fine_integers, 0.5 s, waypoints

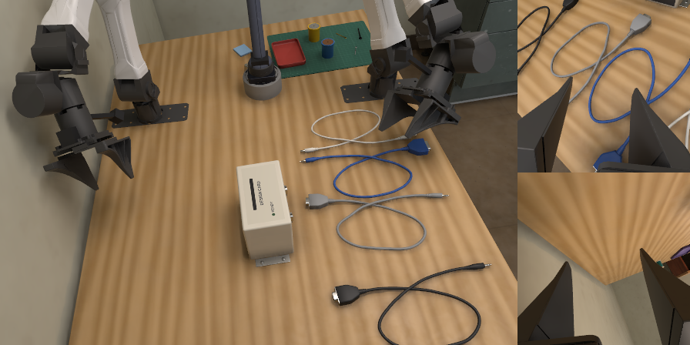R 367 -303 111, 60 22 -77, -8 97 22, 75. L 314 256 114, 64 -50 -58, -76 -51 -40, 65. Camera 906 24 709, -65 -5 -76, 4 99 -10
36749,-30342,11081,-21,24722,3083,7500,31436,25568,11441,22679,-15202,14123,6500

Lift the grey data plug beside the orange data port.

36748,-30343,11080,-20,24722,3083,7500,38297,11788,12476,16358,-18450,11642,5800
